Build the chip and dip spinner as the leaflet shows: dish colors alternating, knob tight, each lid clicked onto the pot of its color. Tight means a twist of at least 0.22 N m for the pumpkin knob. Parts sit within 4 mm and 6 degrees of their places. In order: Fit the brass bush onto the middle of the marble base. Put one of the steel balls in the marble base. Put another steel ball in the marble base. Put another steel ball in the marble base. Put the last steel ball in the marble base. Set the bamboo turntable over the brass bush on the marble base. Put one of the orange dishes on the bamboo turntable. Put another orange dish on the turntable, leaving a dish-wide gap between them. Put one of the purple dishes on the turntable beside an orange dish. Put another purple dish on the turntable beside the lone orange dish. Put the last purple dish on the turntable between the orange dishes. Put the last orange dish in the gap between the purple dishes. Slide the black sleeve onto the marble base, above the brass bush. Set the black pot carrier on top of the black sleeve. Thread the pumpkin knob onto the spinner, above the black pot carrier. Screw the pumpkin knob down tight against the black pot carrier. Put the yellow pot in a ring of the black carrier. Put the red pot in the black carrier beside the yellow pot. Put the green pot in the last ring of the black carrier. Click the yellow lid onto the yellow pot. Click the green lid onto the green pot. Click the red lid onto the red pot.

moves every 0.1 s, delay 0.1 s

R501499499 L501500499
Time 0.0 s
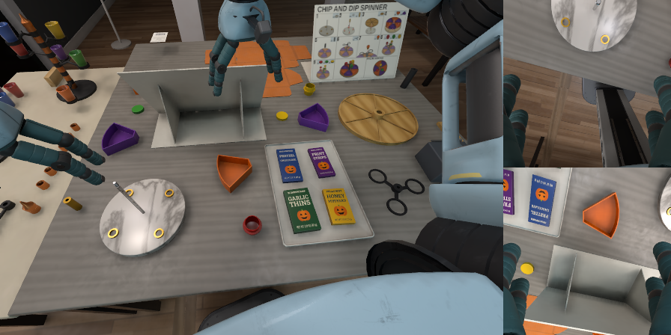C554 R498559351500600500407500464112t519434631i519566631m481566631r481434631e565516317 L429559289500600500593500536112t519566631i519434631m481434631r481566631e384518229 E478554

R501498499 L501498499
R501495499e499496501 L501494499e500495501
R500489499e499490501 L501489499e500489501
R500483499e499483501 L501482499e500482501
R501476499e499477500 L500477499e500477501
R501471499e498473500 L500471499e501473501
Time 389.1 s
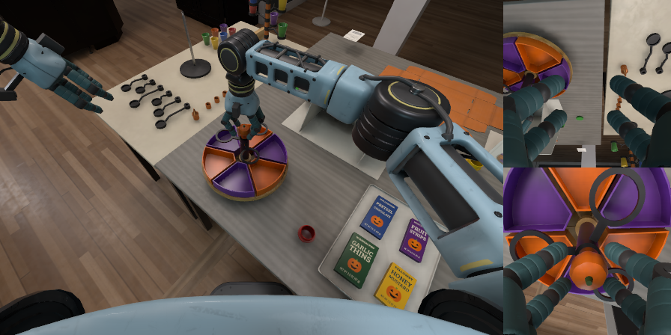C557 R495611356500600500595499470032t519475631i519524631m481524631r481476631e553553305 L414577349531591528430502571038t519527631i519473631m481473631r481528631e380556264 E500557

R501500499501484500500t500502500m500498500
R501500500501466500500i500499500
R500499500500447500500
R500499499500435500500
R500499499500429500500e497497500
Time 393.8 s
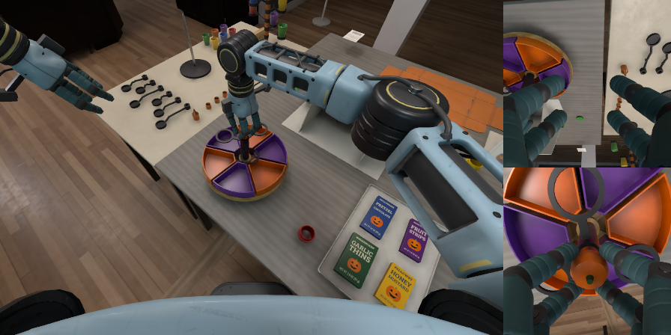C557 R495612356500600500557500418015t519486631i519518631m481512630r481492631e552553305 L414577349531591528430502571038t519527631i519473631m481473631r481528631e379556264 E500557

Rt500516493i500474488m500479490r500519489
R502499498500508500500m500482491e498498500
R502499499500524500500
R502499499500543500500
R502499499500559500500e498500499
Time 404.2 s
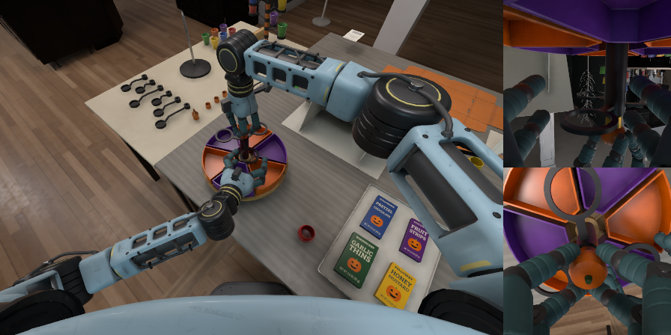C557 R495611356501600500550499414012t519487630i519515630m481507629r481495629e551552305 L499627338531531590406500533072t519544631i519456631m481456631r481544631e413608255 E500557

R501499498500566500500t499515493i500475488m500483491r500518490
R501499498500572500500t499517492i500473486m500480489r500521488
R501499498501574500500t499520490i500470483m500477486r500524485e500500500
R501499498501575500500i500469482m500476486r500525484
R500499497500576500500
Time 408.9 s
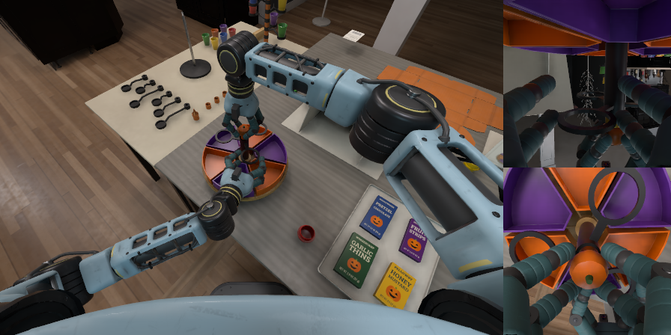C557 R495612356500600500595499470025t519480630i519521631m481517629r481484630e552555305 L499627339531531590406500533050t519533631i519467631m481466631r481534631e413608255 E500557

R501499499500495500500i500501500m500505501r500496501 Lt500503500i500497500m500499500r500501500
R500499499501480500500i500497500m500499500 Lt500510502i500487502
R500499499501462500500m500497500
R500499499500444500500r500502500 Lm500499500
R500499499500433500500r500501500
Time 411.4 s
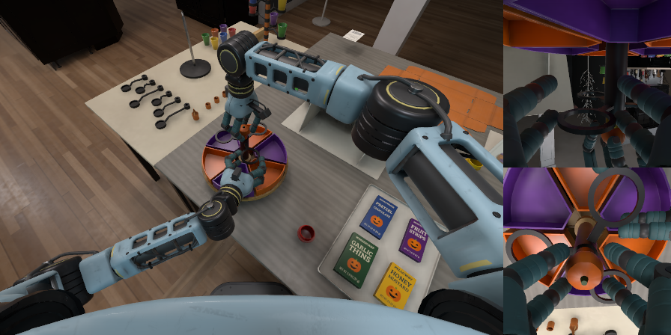C557 R495612356500600500438500422029t518477631i519522631m481523631r481477631e552553305 L499627338531531590406500533051t519534631i519466631m481465631r481534631e413608255 E500557

R501500499500424500500 Lm500503500
R501500498500426500500e500498499
R501499498501431500500
R501499498501440500500
R501499499501459500500
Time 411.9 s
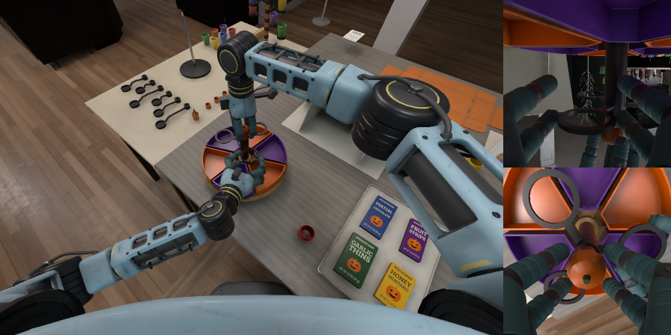C557 R495612356500600500533500406029t518477631i519522631m481523631r481477631e552553305 L499627338531531590406500533051t519534631i519466631m481466631r481534631e413608255 E500557

R500500499500478500500
Lr500497500
hold
R501499499
Rt500501500r500501500
Rt500505500i500496500m500496500r500505500
hold
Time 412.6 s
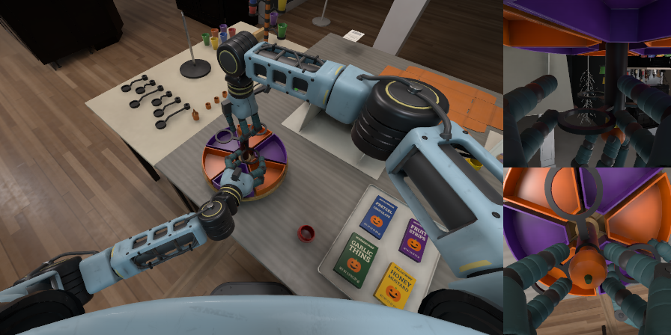C557 R495612356500600500557500418029t518477631i519522631m481523631r481477631e552553305 L499627338531531590406500533051t519534631i519466631m481466631r481534631e413608255 E500557

Rt500505500r500505500
Rt500505500i500496500m500496500r500505500
Rt500505500i500496500m500496500r500505500 Lm500503499
Rt500499500r500505500
Rt500499500i500501500m500496500r500505500
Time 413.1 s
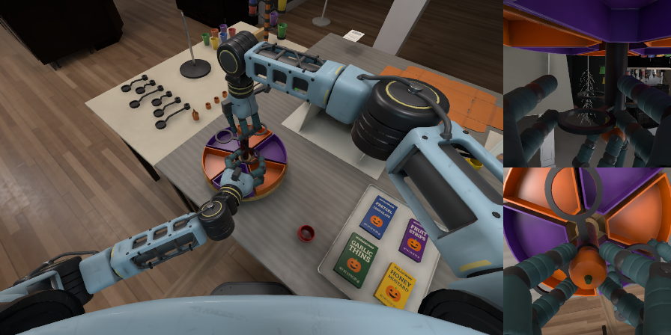C557 R495612356500600500557500418018t518484631i519518631m481517631r481484631e552553305 L499627338531531590406500533051t519534631i519466631m481466631r481534631e413608255 E500557

Rm500496501r500505500 Lm500503500
Rr500505500
Rm500496500r500501500
Rt500501500i500499500m500499500r500501500
Rt500508497i500488496m500488495r500511495
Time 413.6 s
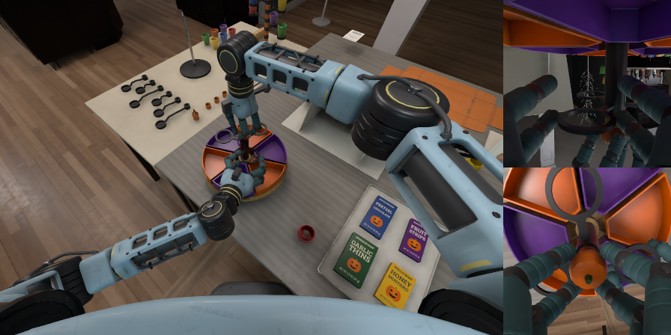C557 R495612356500600500557500418020t518483631i519519631m481513632r481489631e552553305 L499627338531531590406500533051t519534631i519466631m481466631r481534631e413608255 E500557

Rt500512496i500483494m500484492r500517492
Rt500513494i500481492m500481490r500519490
R501499499500511500500t500514494i500479491m500482491r500518491
R501499499500528500500t500514493i500477489m500483491r500517490
R501499498500547500500t500514494i500477489m500482491r500517491 Lr500496500
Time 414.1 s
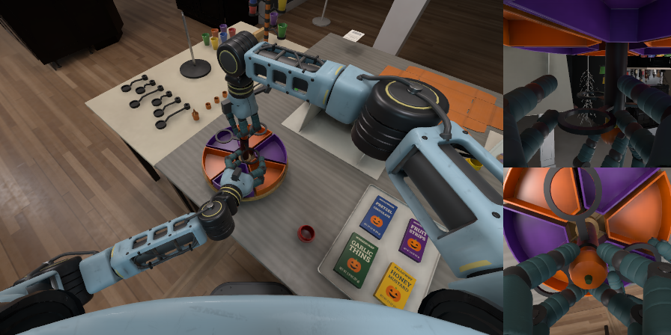C557 R495612356500600500553500415013t519487630i519516630m481507629r481495629e552553305 L499627338531531590406500533051t519534631i519466631m481466631r481534631e413608255 E500557

R501499498500561500500t499514494e499499500
R501499498500570500500t499516493i500474487m500480489r500521488
R501499498500574500500t499518492i500472485m500477487r500524485
R501499498500575500500t499520490i500469482m500475484r500526482
R501499497500575500500e499501500
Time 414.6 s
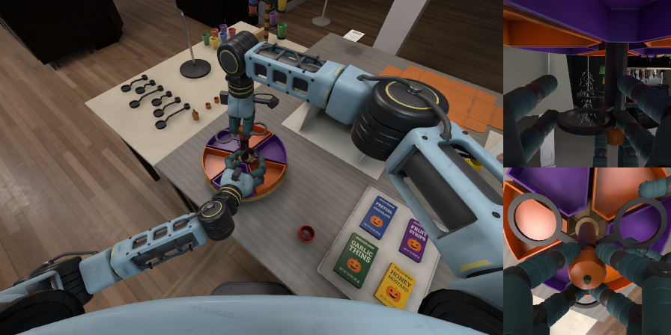C557 R495612356500600500470500404011t519487629i519514630m481506629r481494629e552553305 L499627338531531590406500533051t519534631i519466631m481466631r481534631e413608255 E500557

R501499497500576500500 Lm500504500
R500499497500576500500
R500499497500576500500e497501500 Lr500497499
R500499496500575500500
R499499496500575500500
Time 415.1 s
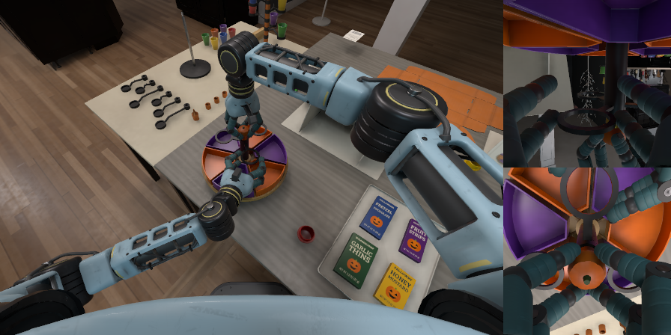C557 R495612356500600500403500477010t519487629i519514630m481506629r481495629e552554304 L499627338531531590406500533051t519534631i519466631m481466631r481534631e413608255 E500557

R499499496500575500500e498500500
R499499496500576501500e499499501
R498499496500576501500
R498499496500576501500
R497499496500576500500 Lm500503499
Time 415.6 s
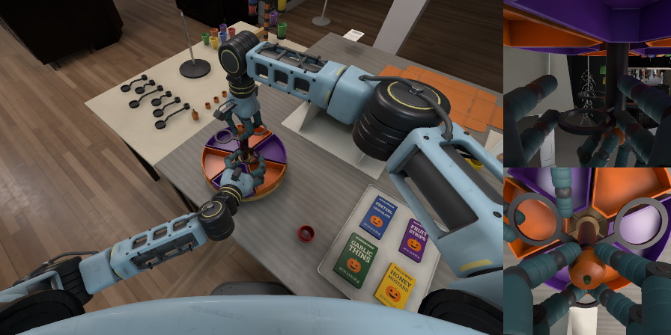C557 R495612356500600500431500572010t519487629i519514630m481506629r481495629e552553305 L499627338531531590406500533051t519534631i519466631m481466631r481534631e413608255 E500557

R497499497500575500500
R497499497500575500500e496500500 Lr500496500
R497499498501575500500i501470482m501476485r501526483
R497499498501576500500
R497499498501576500500
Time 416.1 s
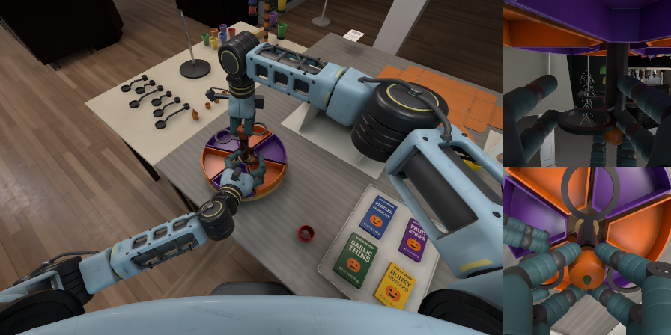C557 R495612356500600500527500596010t519488629i519514630m481506629r481495629e552554305 L499627338531531590406500533051t519534631i519466631m481466631r481534631e413608255 E500557

R497499499501576501500e498502500
R497499499501575501500
R497499500501575501500 Lm500503500
R498499500500572500500i501469481m501476485r501526483e495499500
R498499500500567500500
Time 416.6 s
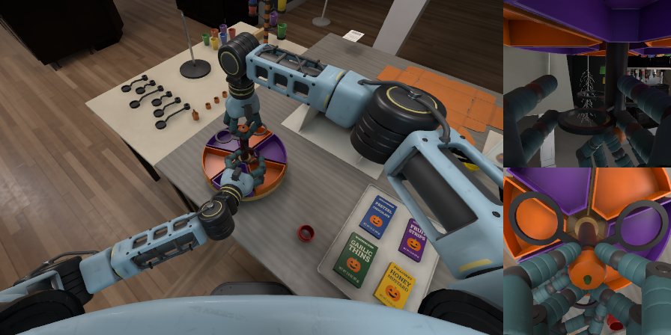C557 R495612356500600500597500526010t519488629i519514630m481506629r481495629e552555305 L499627339531531590406500533051t519534631i519466631m481466631r481534631e413608256 E500557

R498499500500551500500
R499499500501531500500
Ri501469480m501476485r501525483
Ri501469480m501476485r501525483
Ri501469480m501476485r501525483 Lr500496500
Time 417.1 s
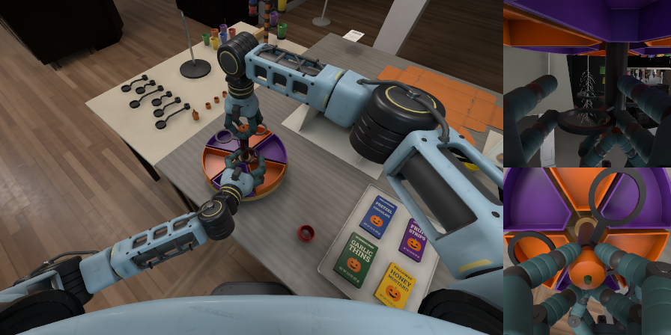C557 R495612356500600500596500471010t519488629i519514630m481506629r481495629e552555305 L499627339531531590406500533051t519534631i519466631m481466631r481534631e413608256 E500557

Ri501469481m501476486r501525484
R500500499500500500500i501469481m501476486r501525484
Ri501469480m501476485r501525483
Ri501469480m501476485r501525484
Ri501469480m501476485r501525484
R500499499500500500500i501469480m501476485r501525484
Ri501469480m501476485r501525484
Ri501469480m501476485r501525484
Rm500477485r500524484
Rt499517492i500471483m500479487r500522486
Rt499508497i500486494m500491495r500510495
Rt500499500i500501500m500502500r500498500
Rt500497500i500502500m500504500r500495500
R501500499t500496500i500504500m500506500r500494500 Lm500504500
Rt499491501i500507500m500514501r500484501
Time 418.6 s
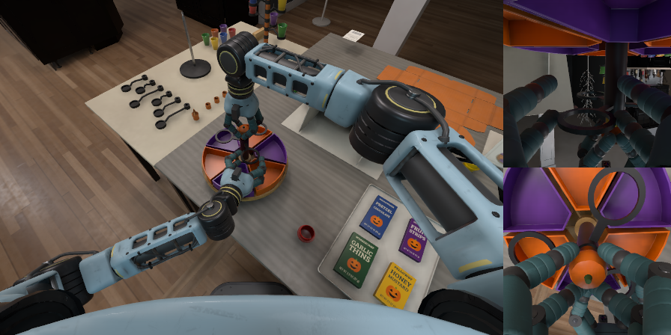C557 R495612356501600500595499470016t520486629i519517630m481509629r481493629e552555305 L499627339531531590406500533051t519534631i519466631m481466631r481534631e413608255 E500557

Rt499489501i500509500m500517501r500482501 Lr500496499
Rm500516502r500483502
Rt500498501i500501501m500506501r500493501
R500499499500487500500t500502501m500500501r500499501
R500498499500469501500r500503500
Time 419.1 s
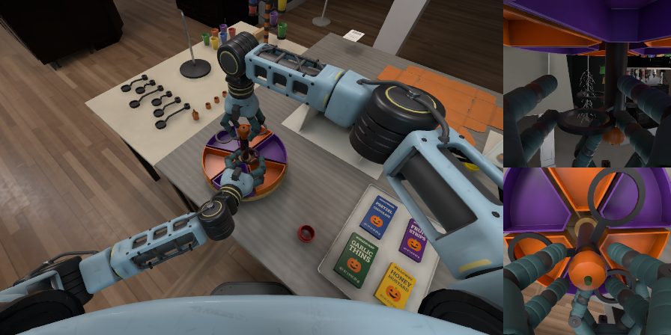C557 R495612356501600500595499470033t519475631i519525631m481525631r481475631e552555305 L499627338531531590406500533051t519534631i519466631m481466631r481534631e413608255 E500557

R500498499500450501500i500498500
R500499499500437500500
R501499499500429500500m500499500r500501500e499496500
R501499499500426500500 Lr500497500
R501499499500425500500
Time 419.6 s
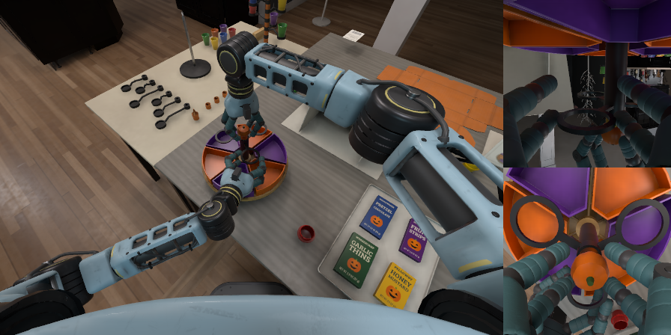C557 R495612356500600500591500542029t519478631i519523631m481523631r481477631e552555305 L499627338531531590406500533051t519534631i519466631m481466631r481534631e413608255 E500557

R501499499500425501500
R501500499500424501500
R501500499500424500500e499499500
R500500499500424500500
R500499499500424500500
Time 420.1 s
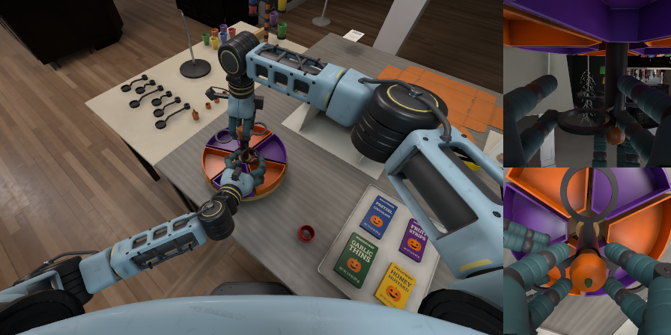C557 R495612356500600500510500599029t519478631i519523631m481523631r481478631e552554305 L499627338531531590406500533051t519534631i519466631m481466631r481534631e413608255 E500557

R500499498500425500500
R501499498500425500500e500497500
R501499499500425500500
R501499499500424500500
R501500499500424500500
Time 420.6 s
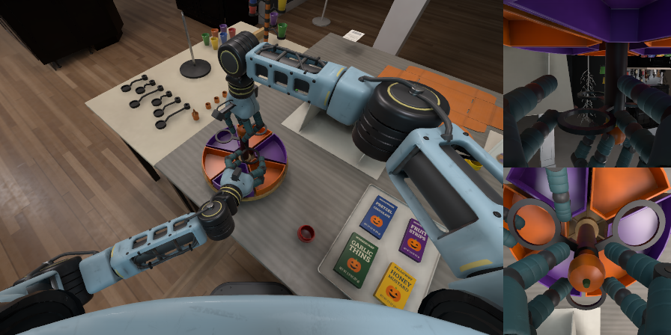C557 R495612356500600500420500560029t519478631i519523631m481523631r481478631e552554305 L499627338531531590406500533051t519534631i519466631m481466631r481534631e413608255 E500557

R501500499500424500500
R501500499500424500500e498498500
R500499499500424500500
R500499498500424500500
R500499498500425500500
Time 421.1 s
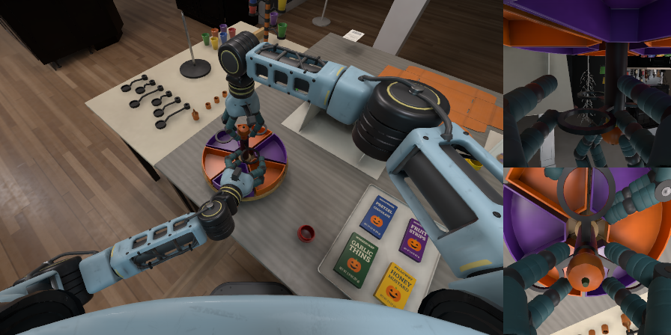C557 R495612356500600500408500460029t519478631i519523631m481523631r481478631e552553305 L499627338531531590406500533051t519534631i519466631m481466631r481534631e413608255 E500557

R501499498500425500500 Lm500504499
R501499499500425500500e497498500
R501499499500424500500
R501499499501424500500
R500499499501428500500
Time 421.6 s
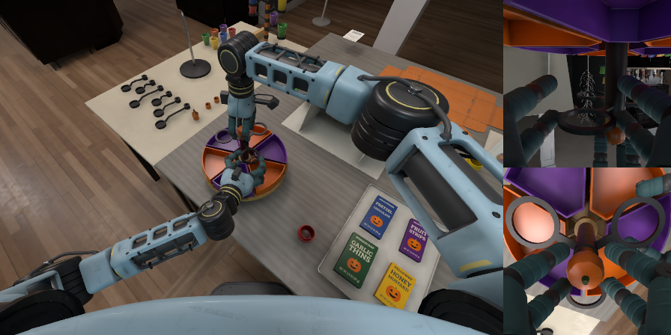C557 R495612356500600499487499401029t519478631i519523631m481523631r481478631e552553305 L499627338531531590406500533051t519534631i519466631m481466631r481534631e413608255 E500557

R501500499501434500500 Lr500496500
R501500499500451500500e498498500
R501500499500471500500
Lm500504500
hold
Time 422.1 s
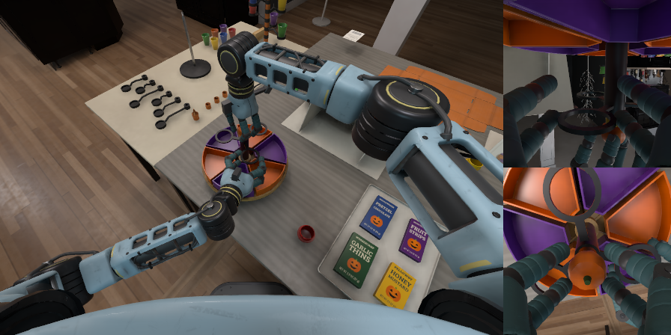C557 R495612356500600500557500418029t519478631i519523631m481523631r481478631e552553305 L499627338531531590406500533051t519534631i519466631m481466631r481534631e413608255 E500557

hold
hold
Rt500506500i500495500m500495500r500504500
hold
Rt500506500i500495500m500495500r500504500
Rt500506500i500495500m500495500r500504500
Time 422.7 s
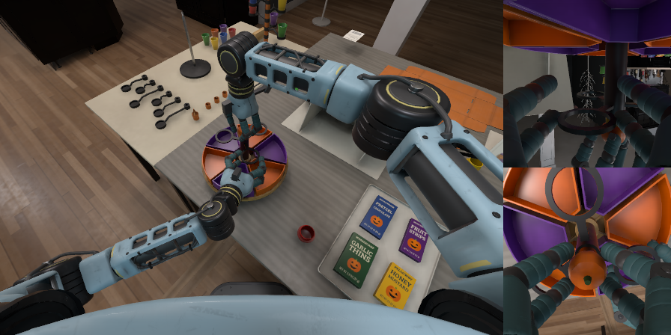C557 R495612356500600500558500418020t519482631i519519631m481519631r481481631e552553305 L499627338531531590406500533051t519534631i519466631m481466631r481534631e413608255 E500557

Rt500506500i500495500m500495500r500504500
Rt500501499i500498500m500495500r500504500
R500499498i500501500m500495500r500504500
Rm500497500r500504500
Rm500500499r500504501
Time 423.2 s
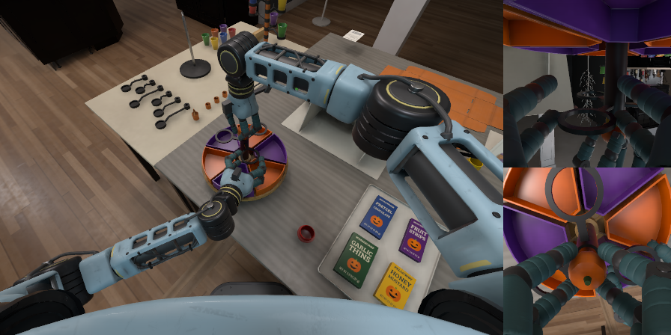C557 R495612356500600500558500418017t519484631i519517631m481514631r481486631e552553305 L499627338531531590406500533051t519534631i519466631m481466631r481534631e413608255 E500557

Rr500504500 Lm500503500
Rm500501500r500505500
Rt500506498i500489496m500489496r500509496
Rt500514494i500476489m500477489r500520489 Lr500496499
Rt500520490i500468483m500469482r500528482 Lm500504500
R501499499500505500500t499515493i500476488m500481490r500519489
R501499499500521500500m500485493r500516492
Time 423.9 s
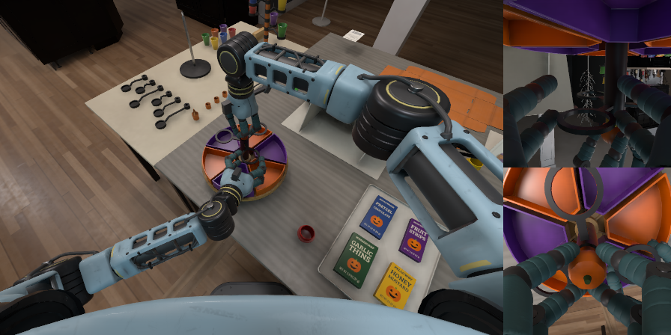C557 R495612356500600500558500418012t520487630i519515630m481506628r481494629e552553305 L499627338531531590406500533051t519534631i519466631m481466631r481534631e413608255 E500557

R501498499500540500500i500477489
R501499499500558500500
R501499499500569500500t499516493i500474487m500482491r500518490e498500500
R501499498500575500500t499518492i500471484m500479488r500521487
R501499498501577500500t499520490i500469482m500477486r500524485 Lm500504499
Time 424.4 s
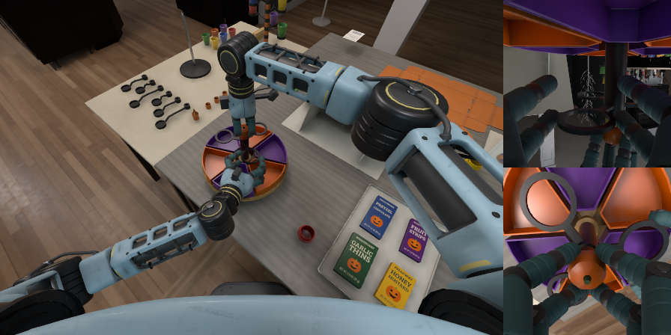C557 R495612356500600499508499400011t519487630i519514630m481506629r481494629e552553305 L499627338531531590406500533051t519534631i519466631m481466631r481534631e413608255 E500557

R501499498500577500500i500469481m500477485r500524484
R501499498500577500500e498501500 Lr500497500
R501498497500577500500
R501498497500578500500
R501498496500578500500e498500501
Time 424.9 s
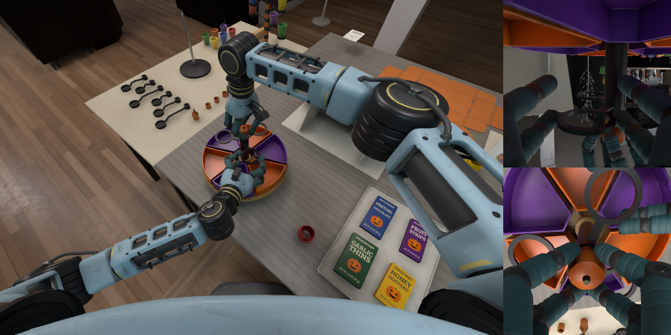C557 R495613356500600500417500444010t519487630i519513630m481506629r481494629e552554304 L499627338531531590406500533051t519534631i519466631m481466631r481534631e413608255 E500557

R500498496500574500500e498499500 Lm500504500
R500498496500561500500e498499500
R499498496500548500500e498500499
R499498496500539501500e499501500
R499498496500535501500e499501500
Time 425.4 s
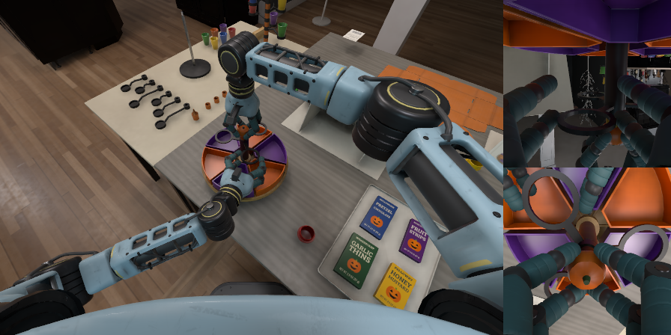C557 R495612356500600500406500533010t519487630i519514630m481506629r481494629e552553304 L499627338531531590406500533051t519534631i519466631m481466631r481534631e413608255 E500557

R499498496500534501500e498499501
R498498496500534500500e496500500
R498498496500534500500
R498498496500534500500
R498498496500533501500
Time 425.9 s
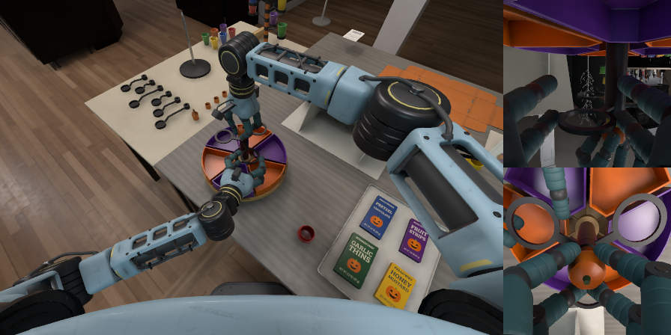C557 R495612356500600500432500573010t519487630i519514630m481506629r481494629e552553304 L499627338531531590406500533051t519534631i519466631m481466631r481534631e413608255 E500557

R498498496500533501500t499521489m500478486r500524485 Lr500496500
R498498497500533501500
R497498497500534500500
R497498497500534500500
R497498497500534500500
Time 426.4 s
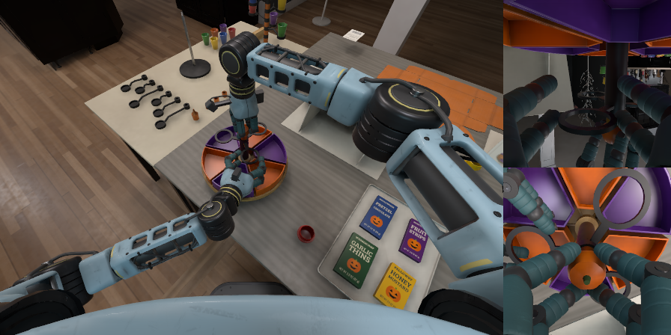C557 R495612356500600500472500596010t519487629i519514630m481506629r481494629e552554304 L499627338531531590406500533051t519534631i519466631m481467631r481535631e413608255 E500557

R497498497500534501500e498499500
R497498497500534501500 Lr500495500
R497498498500534501500
R497498498500531500500
R497498498500525500500 Lm500502499r500494499
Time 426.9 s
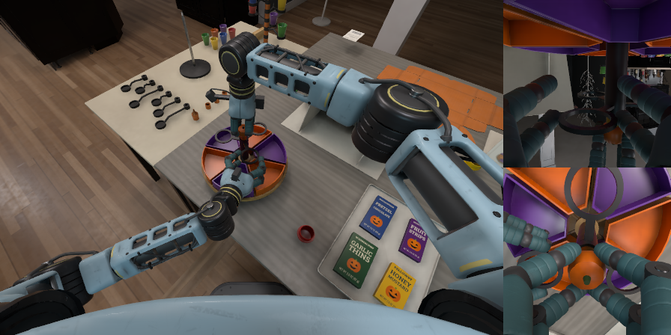C557 R495613356500600500519500598010t519487629i519514630m481506629r481494629e552554305 L499627338531531590406500533051t519534631i519466631m481467631r481535631e413608255 E500557

R497498498500519500500i501469481m501477486r501523486
R500499499500499500500 Lm500502500
Lm500502500
hold
Lm500502500r500494499
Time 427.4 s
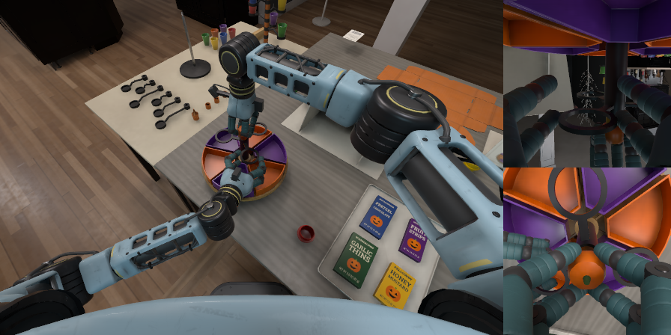C557 R496613356500600500536500593010t520488629i519514630m481506629r481494629e552555305 L499627338531531590406500533051t519534631i519466631m481466631r481535631e413608255 E500557

hold
hold
R499499499500506500500
R499499499500514500500
R499499499500521500500
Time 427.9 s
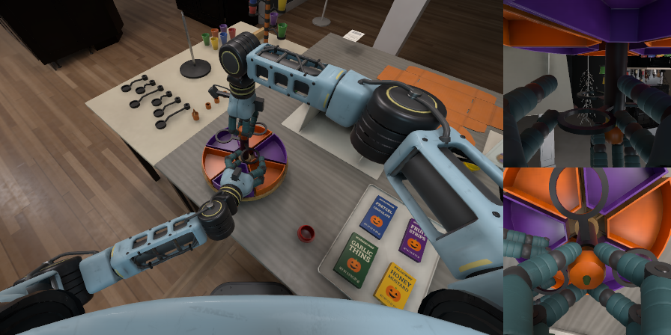C557 R496613356501600499536500593010t520488629i519513630m481506629r481494629e552555305 L499627339531531590406500533051t519534631i519466631m481466631r481534631e413608255 E500557

R499499499501525500500
R500499499501527500500
R500499499501527500500
R500499499500521501500
R500499499500513501500i501469480m501477486r501522486 Lm500502500
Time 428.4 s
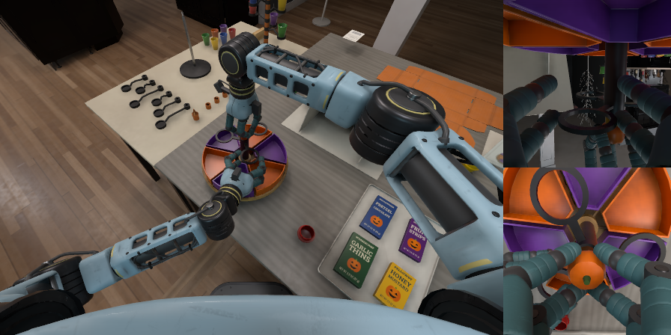C557 R496613356501600500565500576010t520488629i519513630m481506629r481495629e552556305 L499627339531531590406500533051t519534631i519466631m481466631r481534631e413608255 E500557

hold
hold
Lr500494500
hold
R500499499500504500500i501469481m501477486r501521487
R500499499500511500500i501469481m501477486r501521487
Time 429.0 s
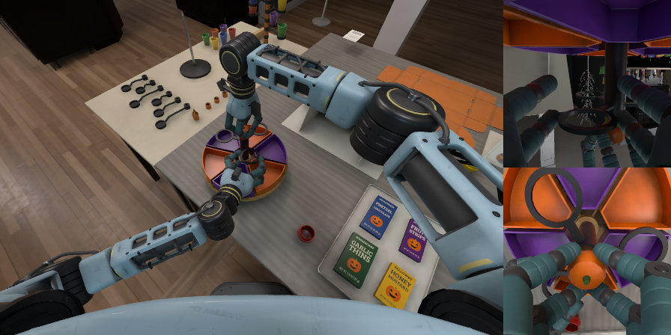C557 R496613356500600499570500571009t520487629i519513630m481506629r481495629e553556305 L499627339531531590406500533051t519534631i519466631m481466631r481535631e413608255 E500557

R500499499500518500500i501469481m501477486r501521487e498496500 Lm500501500r500493499
R500499499501523500500i501469481m501477486r501521487
R500499499501522500500i501469481m501477486r501521487
R500499499500516500500t499519491i500471483m500473482r500524483
hold
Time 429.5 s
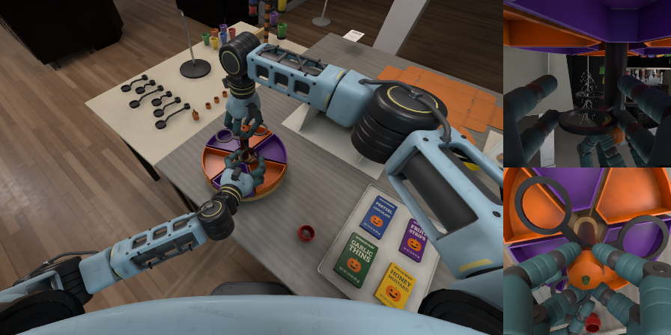C557 R496612356500600500585500553008t520488629i519512630m481507629r481496629e553555305 L499627339531531590406500533051t519534631i519466631m481466631r481535631e413608255 E500557

hold
Lr500492499
hold
Rt499516492i500476486m500477485r500520486 Lt500504500i500496500m500497500r500496499
Rt499507497i500489495m500490495r500509495 Lt500510500i500490500m500489500r500504500
Rt500499500i500501500m500501500r500499500 Li500490500m500487500r500505500
Rt500497500i500503500m500503500r500497500 Lm500491500r500506500
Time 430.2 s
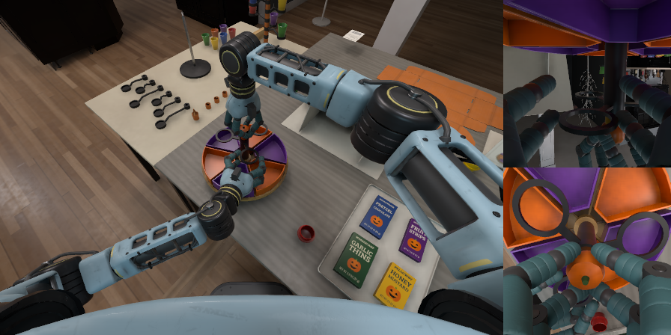C557 R496612356500600499587500550008t520487629i519511630m481507629r481496628e552555305 L499627339531531590406500533058t519537631i519463631m481464631r481536631e413608255 E500557

Rt500496500i500505500m500504500r500495500 Lm500497500r500506500
Rt499485501i500515501m500518501r500478502
Rt499478501i500522500m500521501r500468501
Rt498477500i500519500r500464501 Lr500502500
R499500499t499492500i500509500m500511500r500478500
